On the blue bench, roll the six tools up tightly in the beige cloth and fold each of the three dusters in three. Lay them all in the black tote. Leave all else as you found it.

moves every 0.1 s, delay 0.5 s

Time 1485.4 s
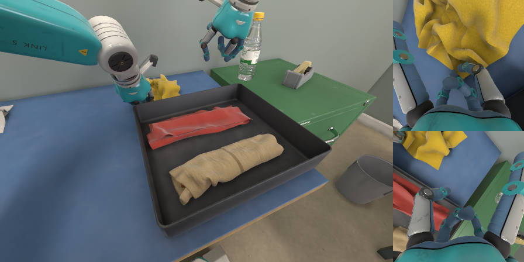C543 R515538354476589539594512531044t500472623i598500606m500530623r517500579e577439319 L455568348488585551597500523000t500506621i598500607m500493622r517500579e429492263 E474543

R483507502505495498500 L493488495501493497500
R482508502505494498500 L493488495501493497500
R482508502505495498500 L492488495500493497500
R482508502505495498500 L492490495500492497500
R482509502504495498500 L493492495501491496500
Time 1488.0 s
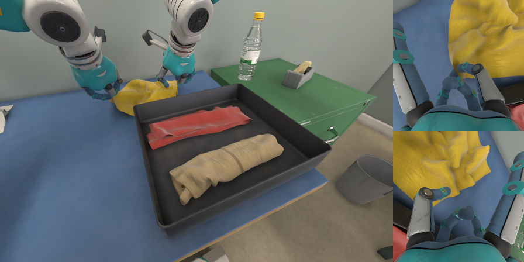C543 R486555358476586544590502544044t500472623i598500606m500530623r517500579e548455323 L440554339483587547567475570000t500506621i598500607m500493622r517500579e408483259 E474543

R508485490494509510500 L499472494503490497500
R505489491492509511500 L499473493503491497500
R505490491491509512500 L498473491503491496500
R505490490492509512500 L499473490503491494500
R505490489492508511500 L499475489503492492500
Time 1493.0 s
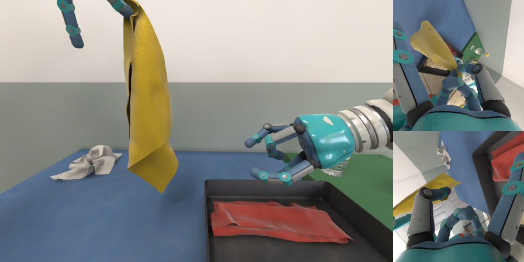C518 R527532307416545531493547412044t500472623i598500606m500530623r517500579e633479264 L475474313554577535492463592000t500506621i598500607m500493622r517500579e383460274 E503514

hold
hold
hold
hold
hold
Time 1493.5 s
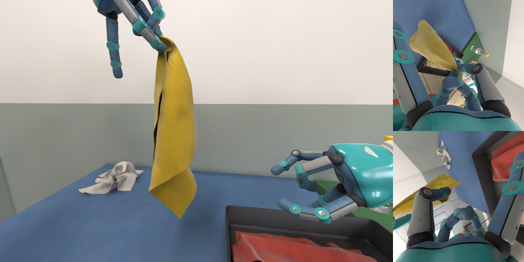C512 R536536306421545541482547413044t500472623i598500606m500530623r517500579e636484252 L485478319557577529503463593000t500506621i598500607m500493622r517500579e389464291 E506512

hold
hold
hold
hold
hold
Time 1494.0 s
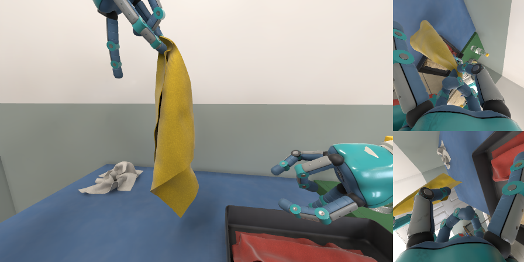C512 R536536306421545541482547413044t500472623i598500606m500530623r517500579e636484252 L485478319557577529503463593000t500506621i598500607m500493622r517500579e389464291 E506512

hold
hold
hold
hold
hold
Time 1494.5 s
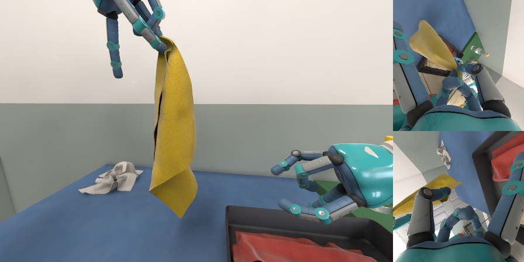C512 R536536306421545541482547413044t500472623i598500606m500530623r517500579e636484252 L485478319557577529503463593000t500506621i598500607m500493622r517500579e389464291 E506512

hold
hold
hold
hold
hold
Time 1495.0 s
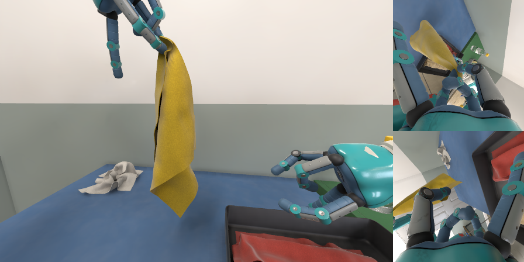C512 R536536306421545541482547413044t500472623i598500606m500530623r517500579e636484252 L485478319557577529503463593000t500506621i598500607m500493622r517500579e389464291 E506512

Le496487494
L500499499e494475489
R500498499 Le493473487
Le496474487
Le498474487
Le499476488
Le500477488
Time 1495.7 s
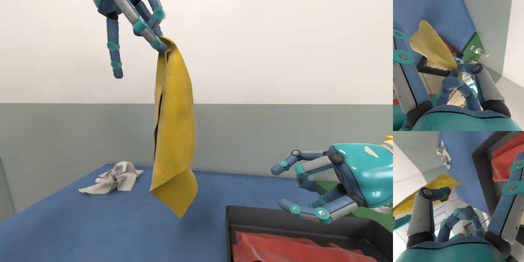C512 R536536306421545541482547413044t500472623i598500606m500530623r517500579e636483252 L485478319557577529503462593000t500506621i598500607m500493622r517500579e387459288 E506512

L499499499e501478488
Le502478488
Le504478488
Le505479488
R499499499500501500500 L499499499500499500500e505482489
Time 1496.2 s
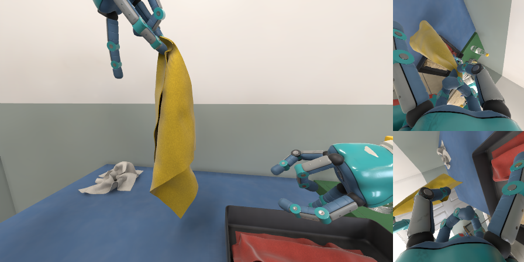C512 R536536306421545541482547413044t500472623i598500606m500530623r517500579e636483252 L485479319558576529503462593000t500506621i598500607m500493622r517500579e386445282 E506512

R498499499499502501500 L500498500499496500500e505487493
R497499498499503502500 L501498500499493500500
R495498498499505503500 L501498500499490500500
R495498498499506504500 L501498500499487500500
R495498498498507505500 L501498500498486499500
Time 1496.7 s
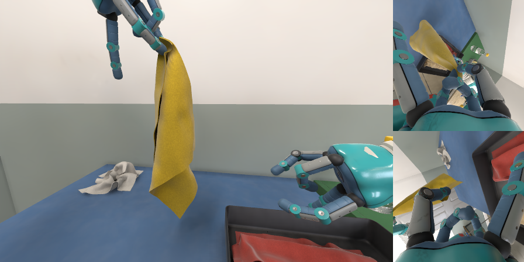C512 R536536306421545541482547414044t500472623i598500606m500530623r517500579e636484252 L485479319558576529502463593000t500506621i598500607m500493622r517500579e388433275 E506512

R494498498498507505500 L501498501498486499500
R494498499499507504500e496532490 L501498501498486499500
R495498499499507504500e495531490 L501498501499487500500
R495498498498507505500 L501498501499487500500
R494498498498507505500 L501497501498486499500
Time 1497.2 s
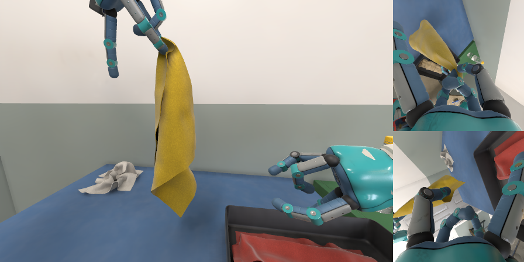C512 R534536306422542547471543414044t500472623i598500606m500530623r517500579e637497248 L486478320551577538483465592000t500506621i598500607m500493622r517500579e392428273 E506512

R494498499499507504500 L501498501498486499500
R494498499499507504500 L502498501498486499500
R494498498499507504500 L502498501498486499500
R494498498498506505500 L501497501498486500500
R494498499498506505500 L500498501499486500500
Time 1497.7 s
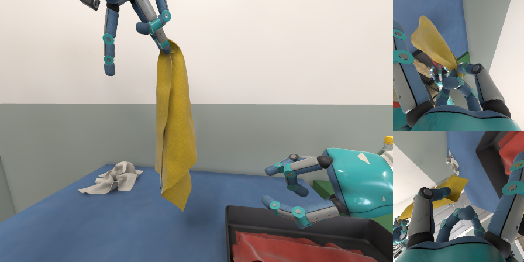C512 R530535306426537556457537418044t500472623i598500606m500530623r517500579e634512243 L486478321541578548459469586000t500506621i598500607m500493622r517500579e397423272 E506512

R494499499499507504500 L501498501499487499500e515490496
R494499499499507504500 L502498501499487498500
R494498499499506505500 L502497501500486498500
R494498499499506505500 L501498501500486498500
R494499499499506505500 L501498501500487497500
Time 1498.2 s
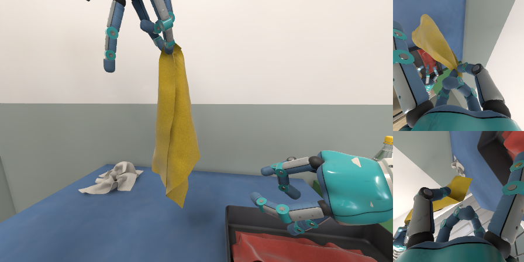C512 R527535305430533564444530423044t500472623i598500606m500530623r517500579e628525240 L486477322528579554437472573000t500506621i598500607m500493622r517500579e405418271 E506512

R493499499499506506500 L501498501501487497500
R493498500499506506500 L501498501501487497500
R494498500499506505500e479521489 L501498501501486497500
R494499500499506505500e478520488 L501498501501486497500
R494499499499506505500e479518489 L501498501501487497500
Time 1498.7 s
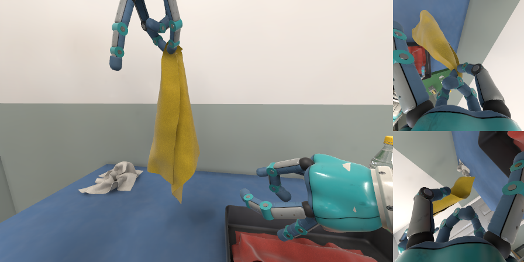C512 R523535305436527572432522430044t500472623i598500606m500530623r517500579e620537236 L487477324516579560418477553000t500506621i598500607m500493622r517500579e412414270 E506512

R494498499499507505500e479516490 L502498501501487497500
R494498500499507505500e479515490 L502498502500486497500
R494499500499506505500 L502499501500487498500e522491490
R493499500499506506500 L501499501500487498500e539478467
R494498499500506506500 L501496501501487497500e547476456
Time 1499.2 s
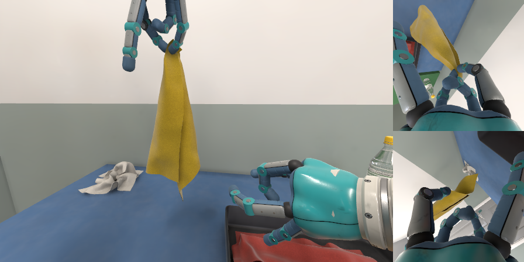C512 R520534306442523578422513439044t500472623i598500606m500530623r517500579e609547230 L487477325505577564406481529000t500506621i598500607m500493622r517500579e420412269 E506512

R495498499500505505500 L501494501502487497500e541485464
R495498500499505504500 L500497501501489498500e531494476
R495499501499504503500 L499499502500492498500e522498485
L500498501500495499500
R499499499500501501500
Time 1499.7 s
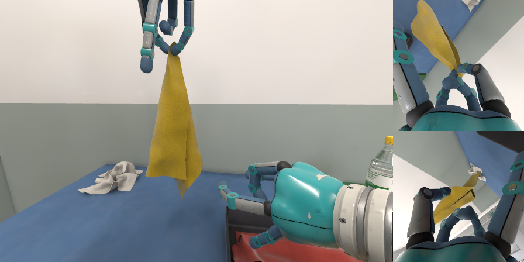C512 R517534306449518584415505447044t500472623i598500606m500530623r517500579e597555224 L488476325494577564401486507000t500506621i598500607m500493622r517500579e437404257 E506512

R499499499 L500499500501499500500
hold
L500499499500500500500
hold
hold
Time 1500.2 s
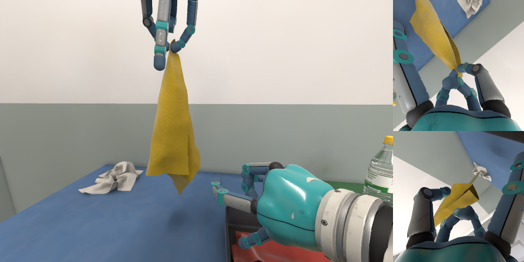C512 R515534306453517587412500452044t500472623i598500606m500530623r517500579e591558221 L488476326487577563401488494000t500506621i598500607m500493622r517500579e447402250 E506512

hold
hold
hold
hold
hold
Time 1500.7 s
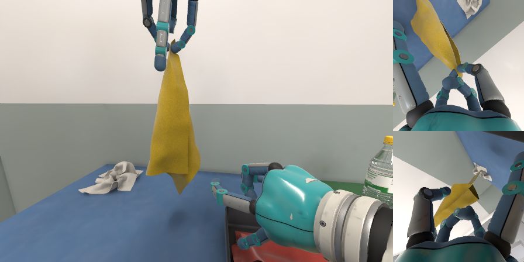C512 R515534306453517587412500453044t500472623i598500606m500530623r517500579e590558221 L488476326487576563401489493000t500505621i598500607m500493622r517500579e447402250 E506512

hold
hold
hold
hold
hold
